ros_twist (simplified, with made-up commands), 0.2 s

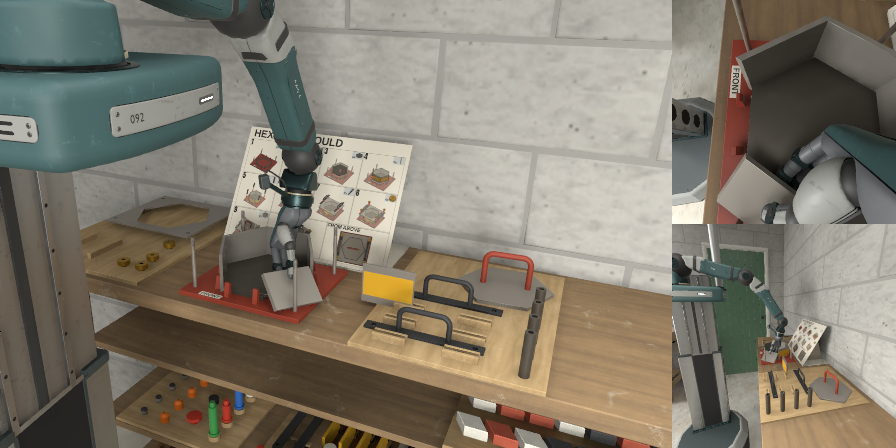R 119 472 60, 38 -64 -67, -54 44 -72, 11, tips 15 34 125, 21 61 126, 4 60 126. Base. Camera 476 -495 553, -25 90 -35, 96 27 3

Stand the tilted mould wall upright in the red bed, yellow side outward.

twist: {linear: {x: 0.000, y: 0.000, z: 0.000}, angular: {x: 0.00, y: 0.00, z: 0.00}}
gripper: {position: 0.007}
thumb: {thumb_x: 0.001, thumb_y: 0.018, thumb_z: 0.000}
index: {index_x: 0.000, index_y: 0.010, index_z: 0.001}
middle: {middle_x: 0.000, middle_y: 0.008, middle_z: 0.002}
cmd_vel: {linear: {x: 0.000, y: 0.000}, angular: {z: 0.00}}
